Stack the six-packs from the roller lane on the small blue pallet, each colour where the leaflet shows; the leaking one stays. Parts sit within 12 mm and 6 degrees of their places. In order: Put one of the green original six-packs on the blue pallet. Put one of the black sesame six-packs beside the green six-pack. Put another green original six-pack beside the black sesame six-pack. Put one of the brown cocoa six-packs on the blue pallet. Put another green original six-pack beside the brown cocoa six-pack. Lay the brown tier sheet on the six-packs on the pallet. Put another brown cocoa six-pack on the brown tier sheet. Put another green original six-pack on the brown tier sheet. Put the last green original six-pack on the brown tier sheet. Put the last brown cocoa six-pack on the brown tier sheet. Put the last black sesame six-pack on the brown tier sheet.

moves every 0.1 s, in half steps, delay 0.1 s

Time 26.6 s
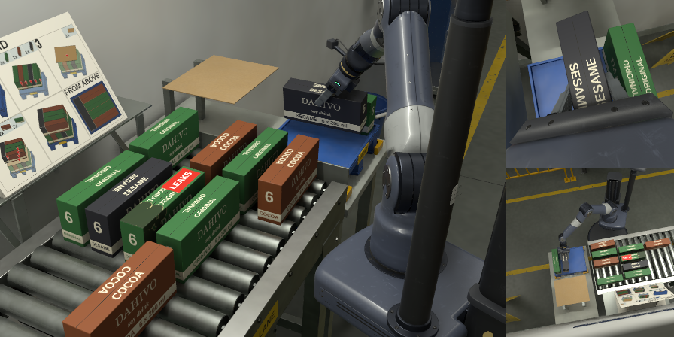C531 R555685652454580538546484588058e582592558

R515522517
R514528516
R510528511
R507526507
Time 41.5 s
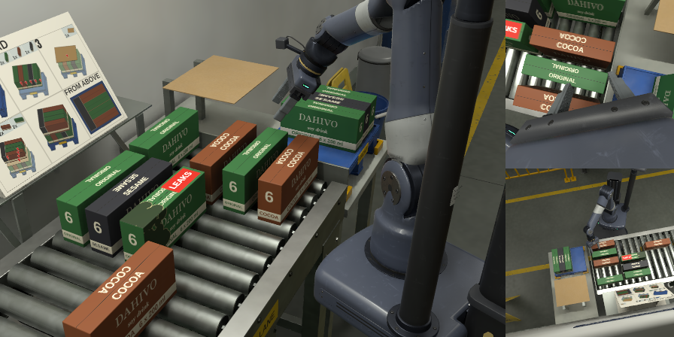C531 R517661581447584508497488599069e574565511

R448490403497476501500
R448490403497476501500
R448492400496476500500
R449496401496476500500
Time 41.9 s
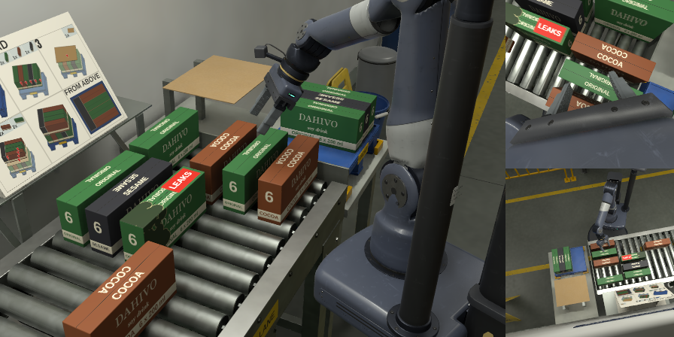C531 R505659559447585497478490597072e575563501

R449498401496476500500
R448498400494476501500
R448500400496476502500
R448502403497476501500
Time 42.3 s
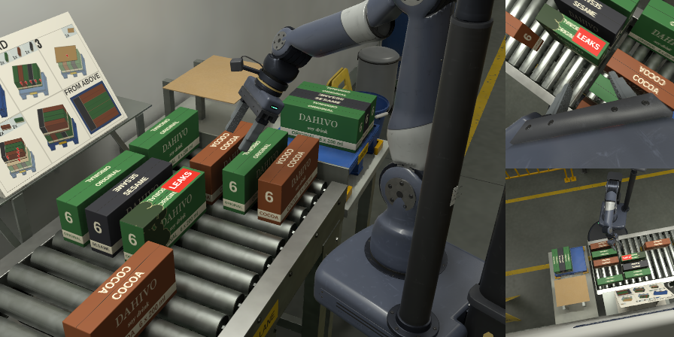C531 R494658537449585485461493592072e575562497

R448502403496476500500
R448504403496476500500
R448506400496476500500
R448506400497476501500
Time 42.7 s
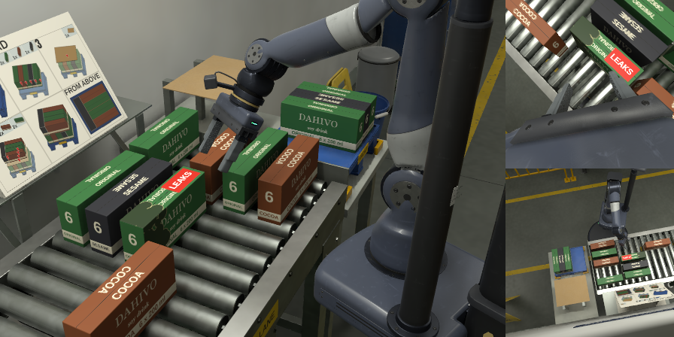C531 R482659515453585474445495583072e571563496

R448508403496476502503
R448510403494476501500
R448512403496476500500
R448510403496478500500
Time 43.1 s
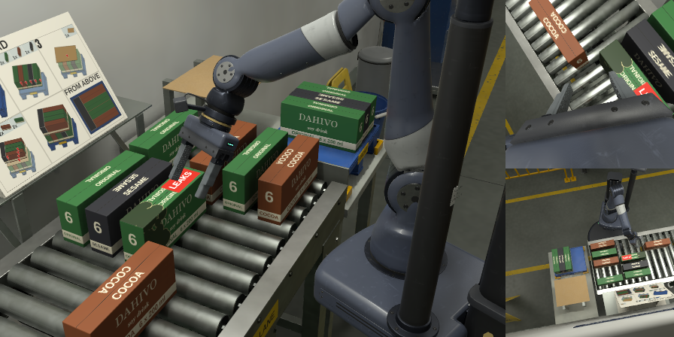C531 R472661496458584465432497574072e562564495

R448510403496478500500
R448512403496476500500
R449514401497476501500
R450514404496476502500
